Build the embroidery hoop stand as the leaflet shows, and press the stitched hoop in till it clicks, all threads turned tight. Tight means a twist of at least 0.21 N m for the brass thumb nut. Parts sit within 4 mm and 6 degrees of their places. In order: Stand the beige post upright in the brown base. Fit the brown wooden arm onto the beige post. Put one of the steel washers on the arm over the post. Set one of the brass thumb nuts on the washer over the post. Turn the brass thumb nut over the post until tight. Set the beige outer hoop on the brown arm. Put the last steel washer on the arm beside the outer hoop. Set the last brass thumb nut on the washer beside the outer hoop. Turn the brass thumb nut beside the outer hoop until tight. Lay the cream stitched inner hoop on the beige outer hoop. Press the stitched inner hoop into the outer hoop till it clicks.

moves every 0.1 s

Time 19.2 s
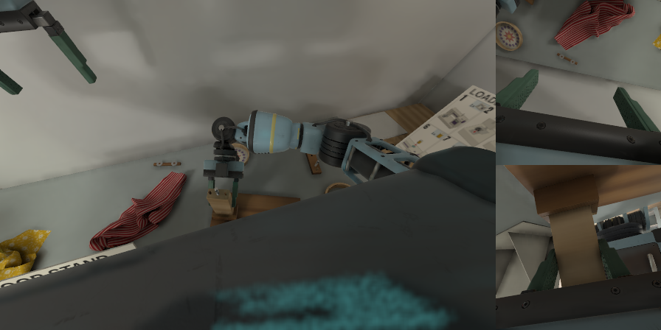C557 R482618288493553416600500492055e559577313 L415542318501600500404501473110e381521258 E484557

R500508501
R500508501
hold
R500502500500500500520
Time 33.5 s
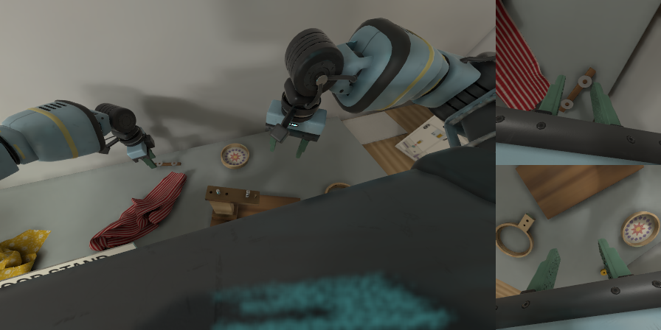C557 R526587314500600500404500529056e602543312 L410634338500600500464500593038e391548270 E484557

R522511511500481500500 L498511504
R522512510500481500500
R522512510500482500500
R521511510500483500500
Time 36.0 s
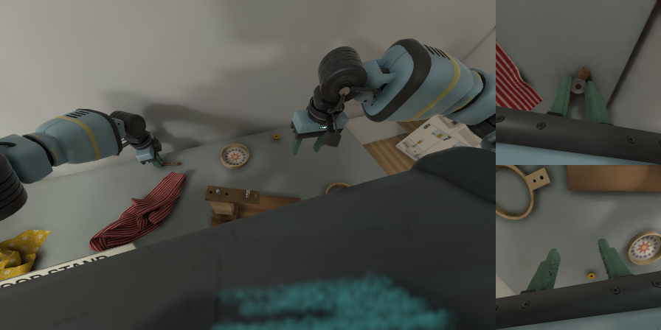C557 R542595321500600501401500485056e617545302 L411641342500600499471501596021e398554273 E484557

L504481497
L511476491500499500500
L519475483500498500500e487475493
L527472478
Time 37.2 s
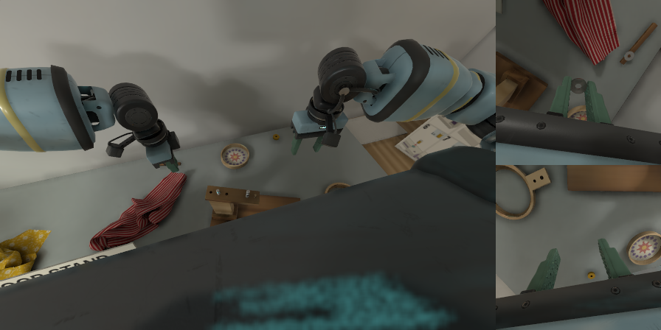C557 R542595321500600501401500485056e617545302 L447605314500600501464499593021e390525268 E484557

L538472476499498499500
L539474476499498500500
L540475476500498500500
L541475476500498500500
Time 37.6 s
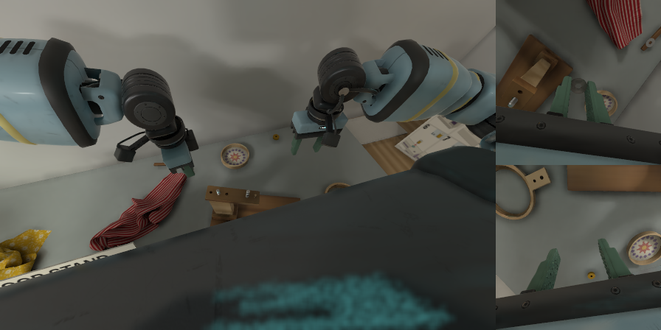C557 R542595321500600501401500485056e617545302 L464593304500600500461499592021e397517270 E484557

L541477476e525481509
L540481478500498499500e528482509
L539485479500498499500
L529493483
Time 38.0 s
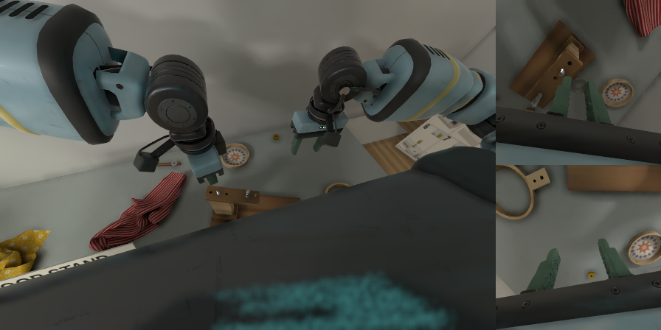C557 R542595321500600501401500485056e617545302 L481585294500600501458499591021e408510274 E484557

L518502488
L508504494
L503502498500499500500
L500500500
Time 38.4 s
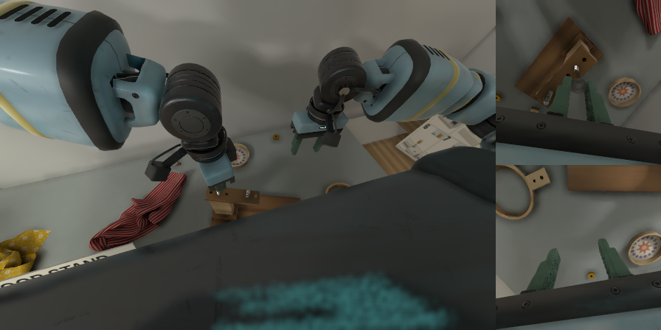C557 R542595321500600501401500485056e617545302 L484587291500600500457500590021e412509276 E484557

L500500501500500500500
L499500501
hold
hold
hold
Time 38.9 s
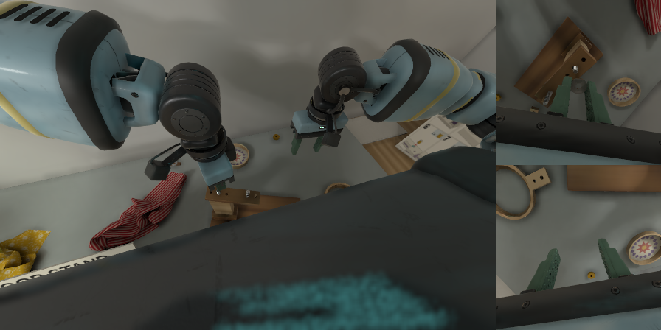C557 R542595321500600501401500485056e617545302 L484587292500600500458500591021e412509276 E484557

L498504496
L496509492
L496512493
L498511496
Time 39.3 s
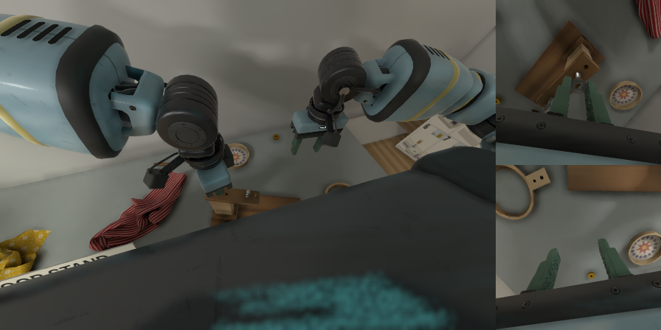C557 R542595321500600501401500485056e617545302 L483590289500600500458500591021e410511276 E484557

L500508499
L500505500
L500504500
L500505499
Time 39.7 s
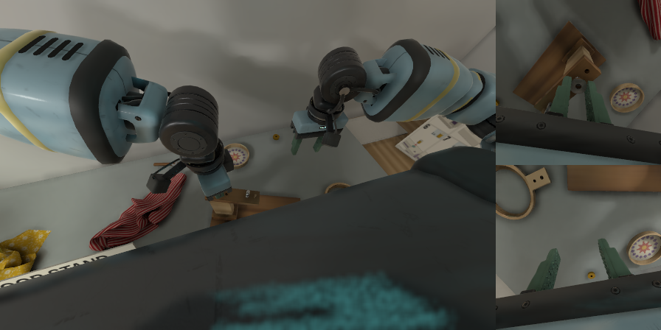C557 R542595321500600501401500485056e617545302 L483592289500600500458500591021e410512276 E484557

L500506499e502500501
L500507500e502500501
L500507501
L500506500
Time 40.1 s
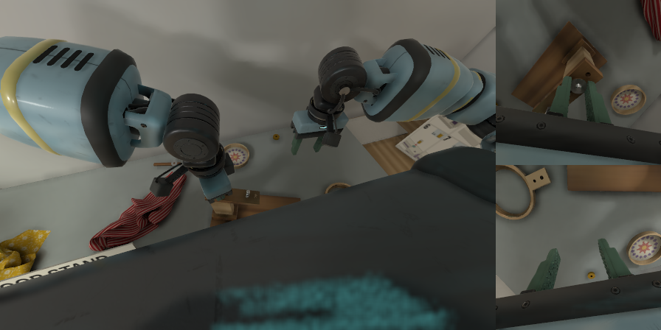C557 R542595321500600501401500485056e617545302 L483595289500600500458500591021e411513277 E484557

L500504500
hold
hold
hold
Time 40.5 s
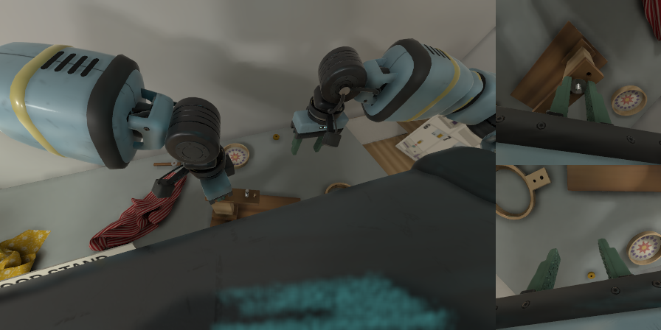C557 R542595321500600501401500485056e617545302 L483596289500600500458500591021e411513277 E484557

R499509514499500500490 L499500500500500500517
R497518528 L499498500
R495524537 L499490500
R495526541 L497481500
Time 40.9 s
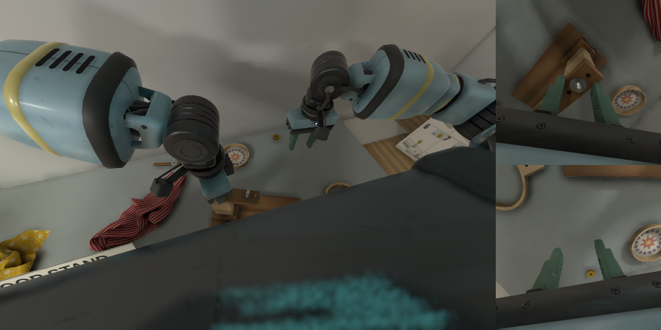C557 R541601331500600499401500485046e613548305 L482594289500600500458500591038e411512276 E484557

R495528542 L489481497
R495528543 L478486493
R495529543 L465489491e468492478
R495529543 L455491490
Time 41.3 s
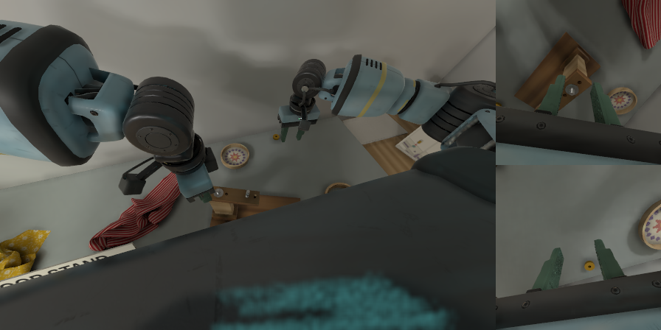C557 R539613349500600499401500485046e605553309 L473588286500600500458500591038e401509270 E484557

R494529542 L451494490
R494529542 L449497491
R495529542 L448499494e460506461
R495528541 L448502497e464508460
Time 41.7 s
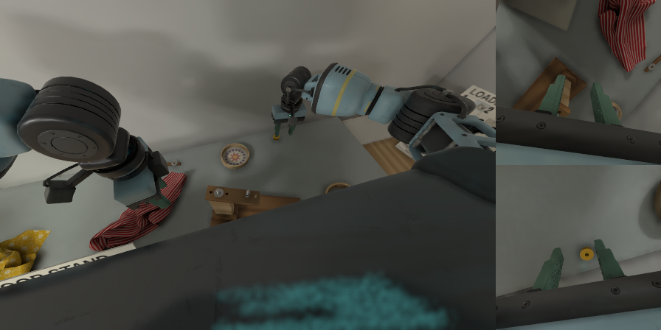C557 R537626367500600499401500485046e592559315 L451586283501600501458500591038e382511254 E484557

R495523534 L448505499e468513461
R496518525 L449507501e471516462
R498509514 L450508503e476516464
L452510505e481515468
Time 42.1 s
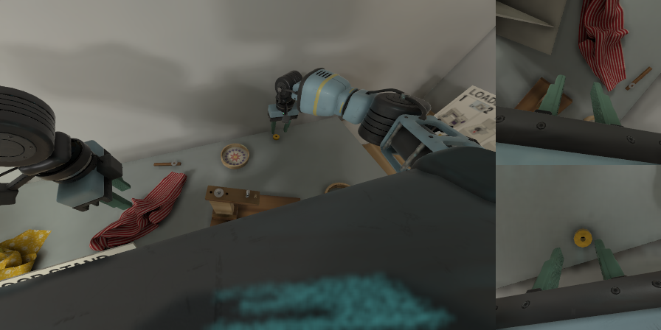C557 R535635378500600499401500485046e579562317 L429589284501600500458500591038e369517237 E484557

L460510506
L470507505
L484504503
L495501501
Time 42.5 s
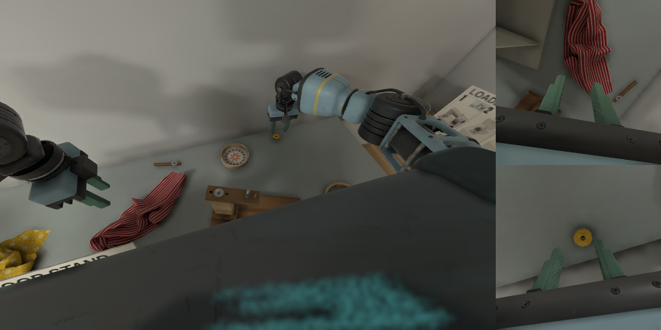C557 R535634378500600500401500485046e579562317 L416592286501600500458500591038e365522230 E484557

hold
hold
hold
hold
R496509497500499500500
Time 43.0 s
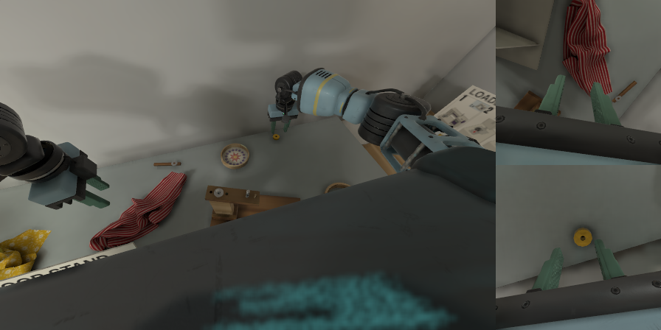C557 R535635378500600500401500485046e579562317 L416592286500600500458500591038e365522229 E484557

R493519495
R494522496
R498517499
R500510500
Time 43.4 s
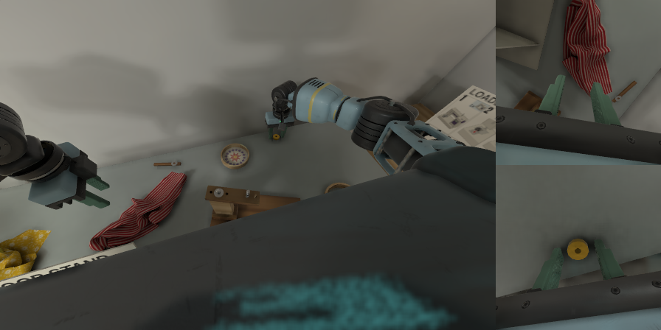C557 R533643377500600500401500484046e577566317 L416592286500600500458500591038e365522229 E484557

hold
hold
R500500500501500500468
hold
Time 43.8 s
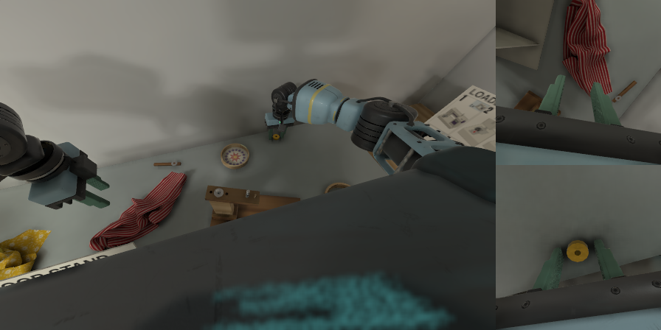C557 R533643377500600501401500484038e577566316 L416592286500600500458500591038e365522230 E484557

hold
hold
hold
hold
R499490498500499500500
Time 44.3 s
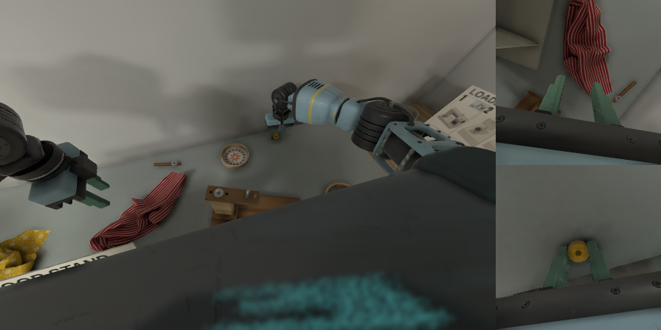C557 R533643377500600501401500484027e577566316 L416592286500600500458500591038e365522229 E484557

R497481495500498500500
R491477486500494500500 L500500500
R483478476499490500500
R477475468499487499500
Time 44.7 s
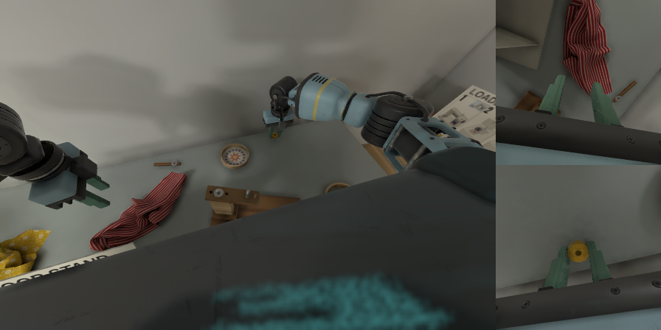C557 R529634371500600501403500475027e582562317 L416592286500600500458500591038e365522230 E484557

R474472463499486500500
R474471460500485500500
R474472460500485500500e502486503
R473472460499485500500
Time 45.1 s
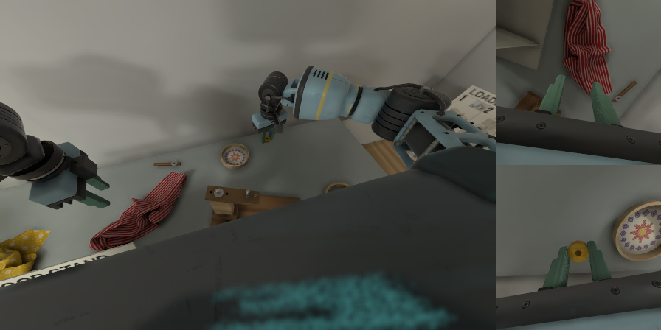C557 R518622355500600501411501455027e585557317 L416592286500600500458500591038e365522230 E484557

R473472460499485500500
R473473459499485500500
R473473459500485500500
R473474459500485500500
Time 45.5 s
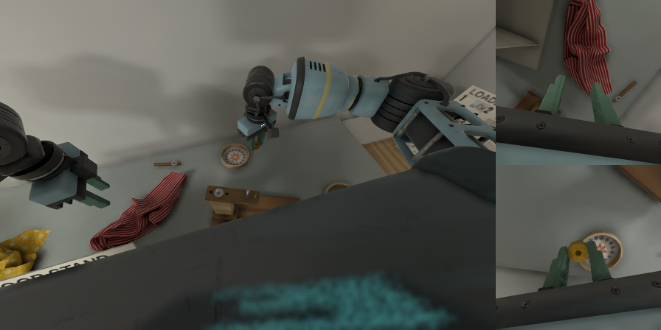C557 R506610337500600501423501436027e581553319 L416592286500600500458500591038e365522230 E484557

R474474459500485499500
R474475459499485499500
R474475458499485500500
R474476457499485500500
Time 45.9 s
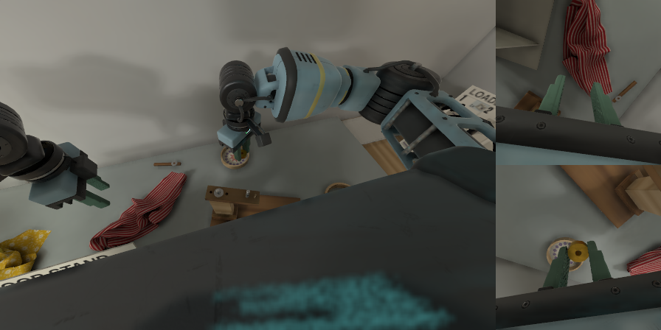C557 R495599319500600501440501420027e572548321 L416592286500600500458500591038e365522230 E484557

R474477457500485500500
R474479458500485500500
R476481459500486500500
R481488465500489500500
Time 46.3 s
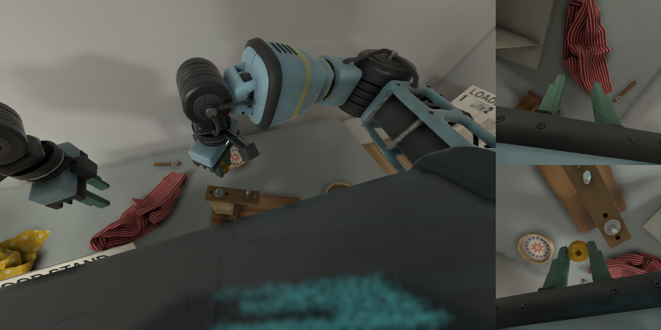C557 R484590300500600501459501409027e557544321 L416592286500600500458500591038e365522230 E484557

R487495475500492500500
R494499487499495500500
hold
hold
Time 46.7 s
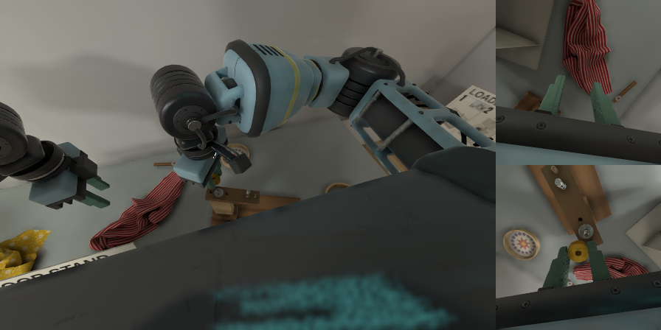C557 R480588293500600501467501406027e552543321 L416592286500600500458500591038e365522230 E484557

R500500500
hold
hold
R503504491
R505507484
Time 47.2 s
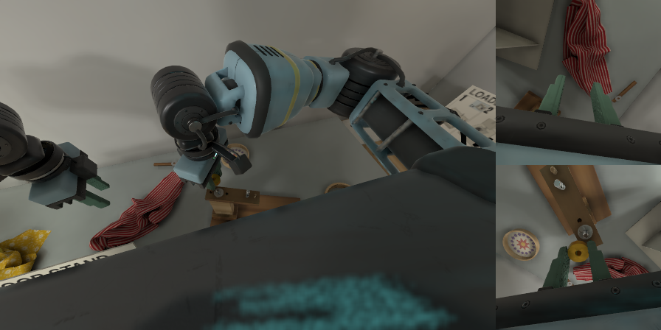C557 R481589292500600500466500406027e552544321 L416592286500600500458500591038e365522229 E484557

R504507487
R501505495
R500505500
R500505501
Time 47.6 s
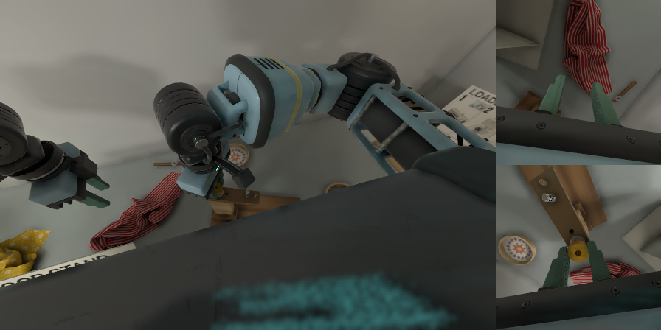C557 R481592289500600500467500406027e551545321 L416592286500600500458500591038e365522230 E484557

R500505500
R500506500
R500506500
R500506500
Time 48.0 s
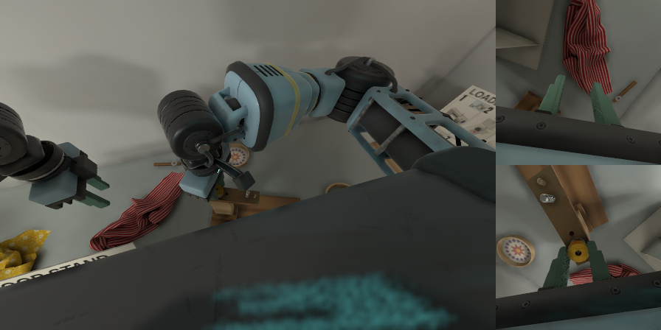C557 R482594289500600500467500406027e551547321 L416592286500600500458500591038e365522230 E484557

hold
hold
R500502501501523500500
R500502501501545500500
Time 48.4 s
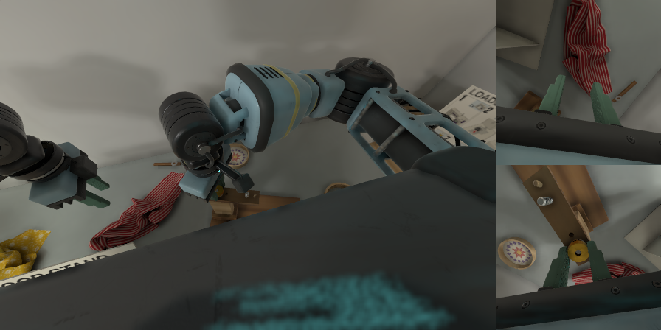C557 R481594289500600500455500411027e552547321 L416592286500600500458500591038e365522230 E484557

R500502500501554500500
R500502500501554500500e499500500
R500502500501555500500
R500502500500555501500
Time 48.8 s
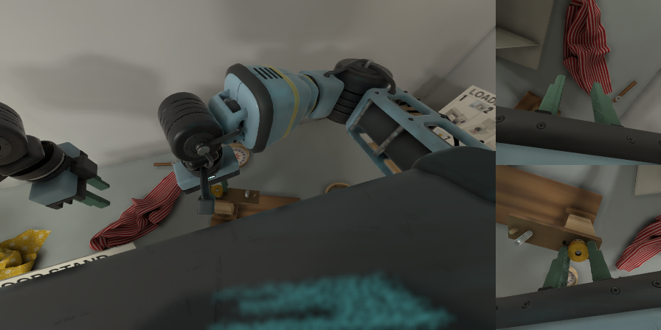C557 R481594289500600501405501470027e551547321 L416592286500600500458500591038e365522230 E484557

R500502500500555501500
R500502500500555501500
R499502500501555500500
R499502500501554500500
